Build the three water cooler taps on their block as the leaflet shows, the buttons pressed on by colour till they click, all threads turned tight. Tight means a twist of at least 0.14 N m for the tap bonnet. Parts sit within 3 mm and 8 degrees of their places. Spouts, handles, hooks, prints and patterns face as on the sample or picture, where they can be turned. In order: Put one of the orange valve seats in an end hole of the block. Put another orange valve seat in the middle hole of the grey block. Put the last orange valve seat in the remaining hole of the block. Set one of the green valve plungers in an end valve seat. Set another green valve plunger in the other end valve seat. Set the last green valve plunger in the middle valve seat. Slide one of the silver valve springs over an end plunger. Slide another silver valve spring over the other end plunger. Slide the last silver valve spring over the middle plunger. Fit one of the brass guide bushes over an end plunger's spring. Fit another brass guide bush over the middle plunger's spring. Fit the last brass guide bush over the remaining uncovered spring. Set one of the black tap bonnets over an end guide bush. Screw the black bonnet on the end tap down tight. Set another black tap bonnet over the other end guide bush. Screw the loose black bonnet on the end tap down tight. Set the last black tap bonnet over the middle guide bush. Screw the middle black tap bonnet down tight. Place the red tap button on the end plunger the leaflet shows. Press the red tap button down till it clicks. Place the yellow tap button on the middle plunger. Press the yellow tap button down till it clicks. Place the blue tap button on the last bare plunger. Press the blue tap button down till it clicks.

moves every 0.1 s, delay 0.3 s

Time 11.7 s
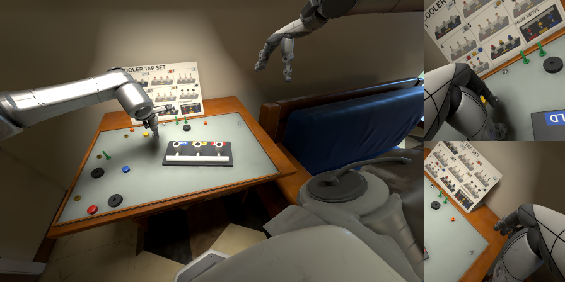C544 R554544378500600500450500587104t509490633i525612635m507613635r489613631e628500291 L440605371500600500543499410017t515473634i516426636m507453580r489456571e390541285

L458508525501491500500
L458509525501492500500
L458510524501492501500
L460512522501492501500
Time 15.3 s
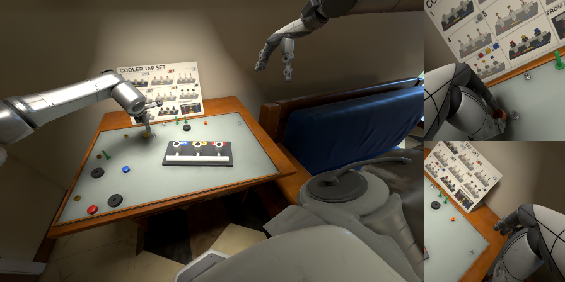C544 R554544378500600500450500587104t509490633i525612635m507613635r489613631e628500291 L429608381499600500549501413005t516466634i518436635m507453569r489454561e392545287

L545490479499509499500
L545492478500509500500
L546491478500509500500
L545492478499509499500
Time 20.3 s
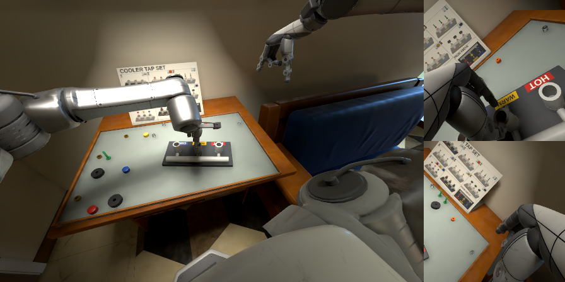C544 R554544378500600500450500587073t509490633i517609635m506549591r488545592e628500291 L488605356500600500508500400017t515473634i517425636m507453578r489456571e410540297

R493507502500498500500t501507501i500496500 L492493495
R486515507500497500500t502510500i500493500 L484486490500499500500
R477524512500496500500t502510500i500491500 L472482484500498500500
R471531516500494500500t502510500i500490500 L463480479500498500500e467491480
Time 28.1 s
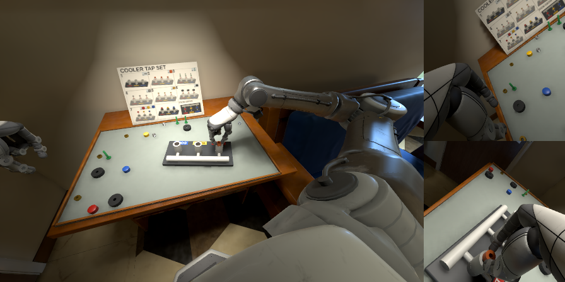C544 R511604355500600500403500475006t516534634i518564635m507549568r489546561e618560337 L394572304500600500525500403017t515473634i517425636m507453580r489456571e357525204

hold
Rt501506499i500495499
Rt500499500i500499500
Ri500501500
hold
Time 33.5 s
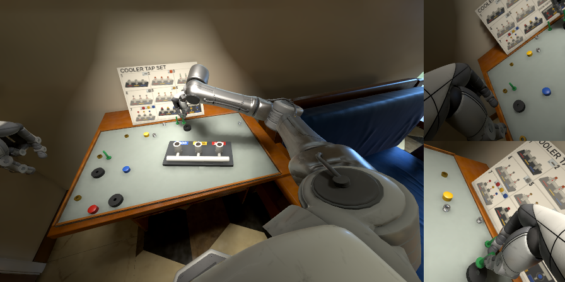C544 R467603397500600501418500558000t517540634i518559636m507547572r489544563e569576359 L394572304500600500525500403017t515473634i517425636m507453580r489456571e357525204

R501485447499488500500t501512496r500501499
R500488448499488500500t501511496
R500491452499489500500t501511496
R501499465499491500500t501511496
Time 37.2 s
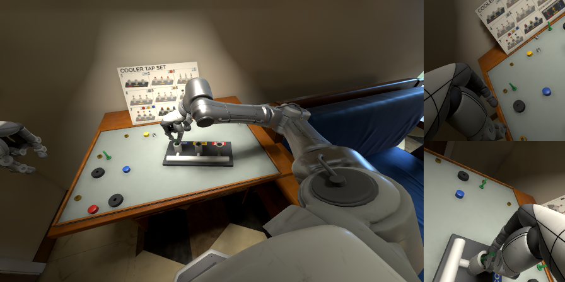C544 R467603356500600499404500527000t517539634i517561636m507549568r489546560e576579357 L394572304500600500525500403017t515473634i517425636m507453580r489456571e357525204

Rt499493499i499508499m500499503r500499503
Rt499494500m500500505r500498506
Rt499497500i499505500m500499508r500497507
Rr500498507
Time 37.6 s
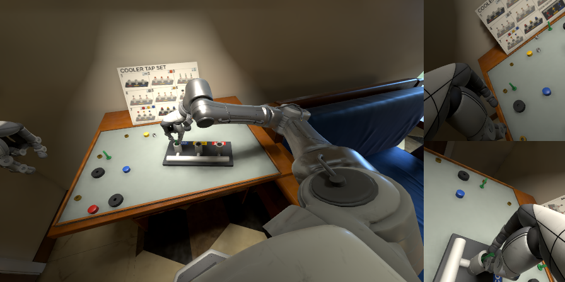C544 R467603356500600499404500527003t516537634i517562636m507548568r489546560e576579357 L394572304500600500525500403017t515473634i517425636m507453580r489456571e357525204

R501498500m499501504r500500505
R500491503500503500500m500500502r500500503
R499485510500506500500m500500502r500500502
R495487526500508500500m500500502
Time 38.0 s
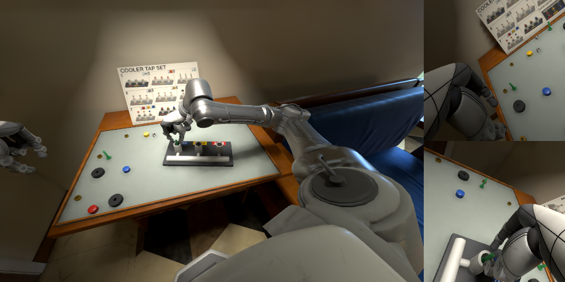C544 R467603356500600499404500527010t516532634i516569636m507547576r489543569e576579357 L394572304500600500525500403017t515473634i517425636m507453580r489456571e357525204

R492493541500510500500m500500502
R490499549500511500500m500500502
R490502550501511500500
R490504551501512500500
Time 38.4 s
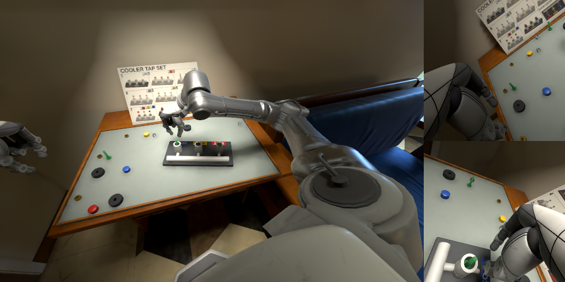C544 R465599364500600499407500536010t516532634i516569636m507548578r489543571e574576358 L394572304500600500525500403017t515473634i517425636m507453580r489456571e357525204

R490505551501512501500
R490508550502511501500
R491510550502511500500
R491511548502511500500
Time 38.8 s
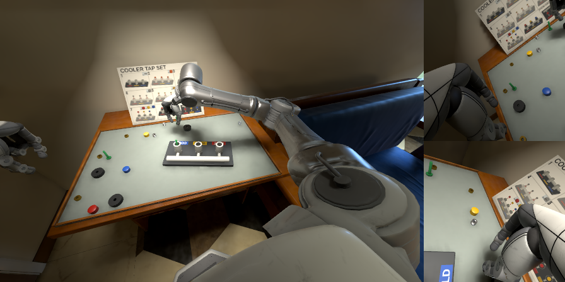C544 R460600386500600498414501552010t516532634i516569636m507547580r489543571e567575360 L394572304500600500525500403017t515473634i517425636m507453580r489456571e357525204

R492513542502511500500
R495515528502509500500
R498515515502507500500
R500509505501504501500
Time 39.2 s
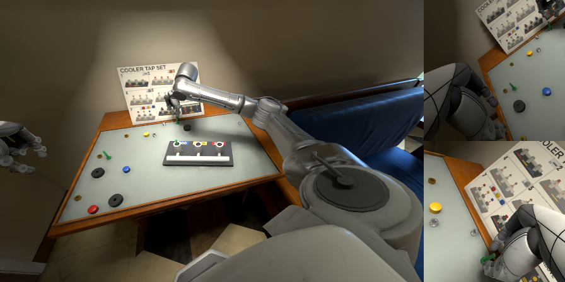C544 R455605407500600499424501565010t516532634i516569636m507547580r489543571e557575361 L394572304500600500525500403017t515473634i517425636m507453580r489456571e357525204

hold
R501500499501501500500 L501499499
hold
hold
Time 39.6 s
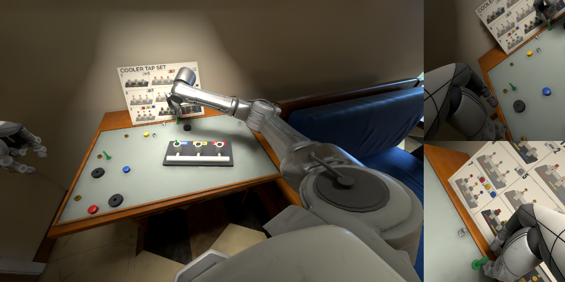C544 R454610414500600499430500571010t516532634i516569636m507547580r489543571e552578360 L395572304500600500525500403017t515473634i517425636m507453580r489456571e357525203

R501506499
R501512500t500501500i500497500
R501512500t501504500i501494500
R501508499i501494500
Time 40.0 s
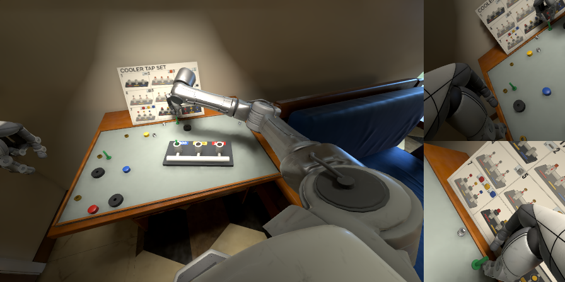C544 R454610414500600500430500572010t516532634i516569636m507547580r489543571e552578360 L394572304500600500525500403017t515473634i517425636m507453580r489456571e357525203

R501503499t501504500i501494500e499500500
Rt500504500i500494500e499497501
Ri500494500
Rt501504500i501494499m500500501
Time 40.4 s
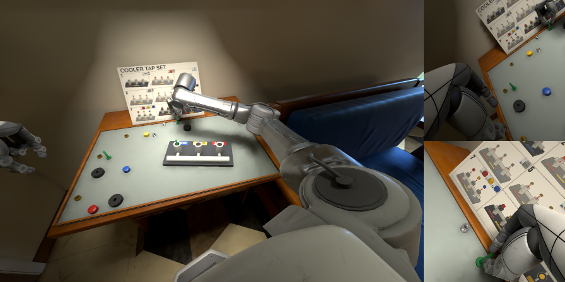C544 R454615414500600500430500572003t516536634i517563636m507547580r489543571e552581359 L394572304500600500525500403017t515473634i517425636m507453580r489456571e357525203

Rt500502499i501496498
Rt500507498i501492497m500500499r500500498
R501498499500499500500t501511496i502489496m500500496r500500497
R504491496500496500500t501512496i502489496r500500497
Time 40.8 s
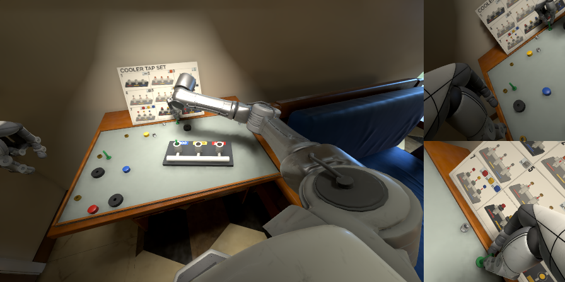C544 R454615414500600500430500572000t516538635i518559636m507547580r489543571e552580360 L394572304500600500525500403017t515473634i517425636m507453580r489456571e357525203

R509483491500492500500t501512496i502488496m500500497r500500497
R519479480500487500500t501511497m500500497r500500497
R529479471500484500500t501511497m500500497r500500497
R535482466499483500500t501511497m500500497r500500497
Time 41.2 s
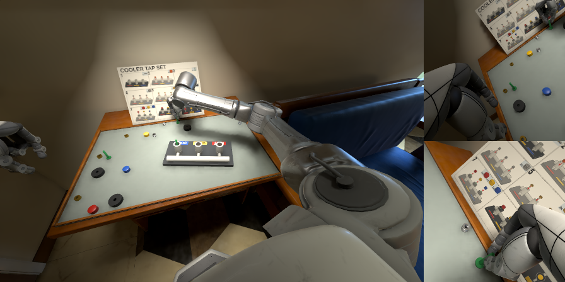C544 R455613413500600500427500569000t517539634i518558636m507547577r489543568e553579360 L394572304500600500525500403017t515473634i517425636m507453580r489456571e358525203

R537484463499483500500t501511497m500500497r500501497
R537485463499483500500
R536485463498483500500t501511496m500500497r500501497
R536486462498483500500
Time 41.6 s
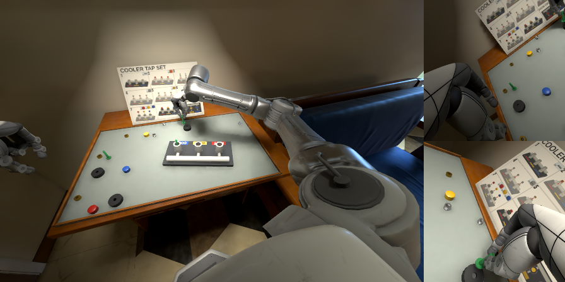C544 R467604400500600501413499550000t517539634i518558636m507548573r489543564e568575359 L394572304500600500525500403017t515473634i517425636m507453580r489456571e357525203

R537487462499483499500t501511496m500500497r500501498
R537488462499483499500
R537489462498482499500
R537489462498482500500t501511497m500501499r500502499
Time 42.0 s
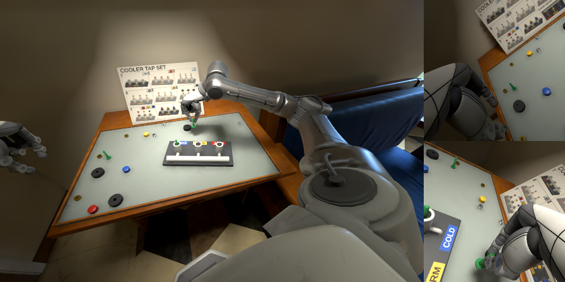C544 R483598384499600501404499527000t517539634i518558636m507548570r489545561e587571355 L394572304500600500525500403017t515473634i517425636m507453580r489456571e357525203

R536490462498483500500e536477479
R535493463499483499500 Le501498503
R533495466499483499500
R524501475498486500500
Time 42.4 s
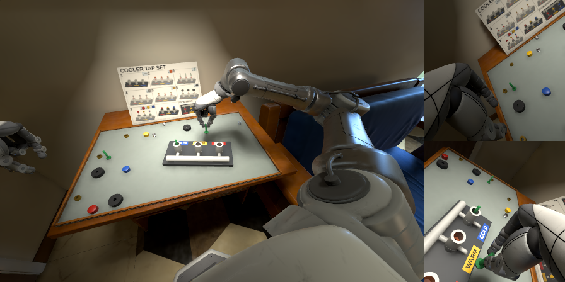C544 R499594369499600501400499501000t517539634i518558636m507548568r489546560e604563347 L394572304500600500525500403017t515473634i517425636m507453580r489456571e357525204

R514506485498489500500
R507506493
R502502498499498499500
hold
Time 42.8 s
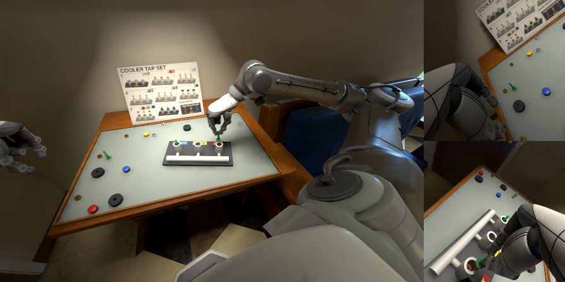C544 R510593357499600501402499479000t517539634i518558636m507549568r489547560e617554338 L394572304500600500525500403017t515473634i517425636m507453580r489456571e357524204

hold
R500503498
R498507498
R498508499
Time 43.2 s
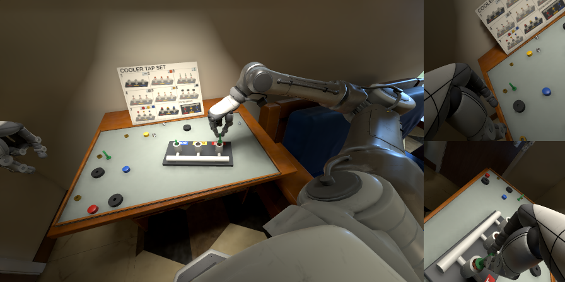C544 R511594356500600500403500475000t517539634i518558636m507549568r489547560e617554338 L394572304500600500525500403017t515473634i517425636m507453580r489456571e357524204

R500507499
hold
hold
R500499499
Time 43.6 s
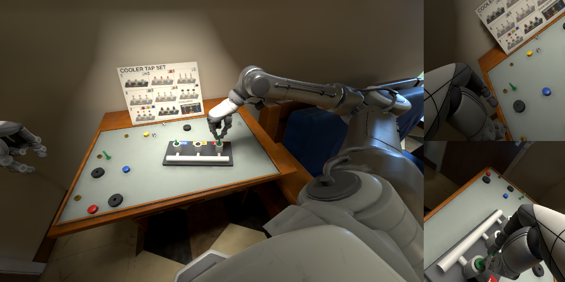C544 R511597355500600499403500475000t517539634i518558636m507549568r489547560e617556338 L394572304500600500525500403017t515473634i517425636m507453580r489456571e357524204

hold
hold
hold
R501506499
R502512499t501509497i501492497
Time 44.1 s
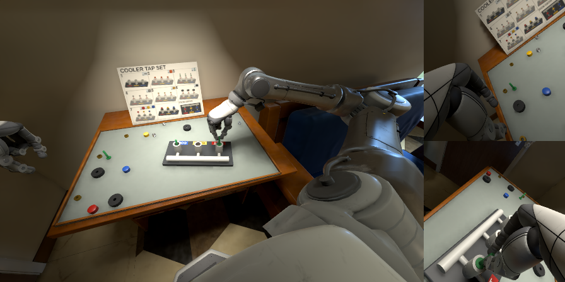C544 R511598355500600499403500475000t517539634i518558636m507549568r489547560e617556338 L394572304500600500525500403017t515473634i517425636m507453580r489456571e357524204

R502512499t500503499i500497499
R501508499t500499500i500501500
R501504499
Rt500499500i500501500
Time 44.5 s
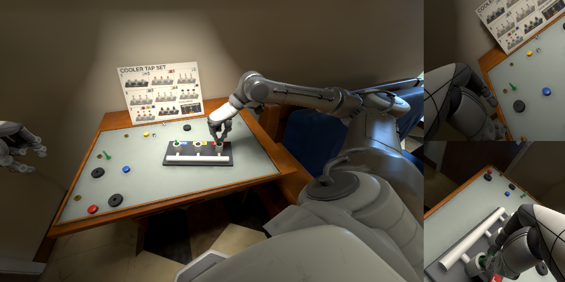C544 R511601355500600499403500475000t517539634i518558636m507549568r489547560e617557338 L394572304500600500525500403017t515473634i517425636m507453580r489456571e357524204

Rt500499500
Rt500497500i500503500
Rt499494500i499508499m500499503r500498503
Rt499494500i499509500m500500505r500499505
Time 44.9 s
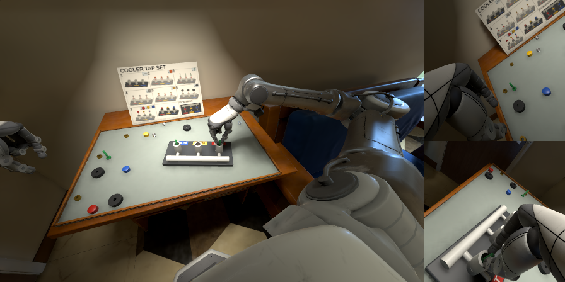C544 R511603355500600499403500475001t516537634i517560636m507549568r489547560e618558337 L394572304500600500525500403017t515473634i517425636m507453580r489456571e357524204

Rt500497500i499507500m500499508r500499506
Rr500499506
Rt500502500m499501504r500499505 L500500500t500499500i499503499
R501494499500505500500m499500502r500498504 L499504506t501495500i500506499
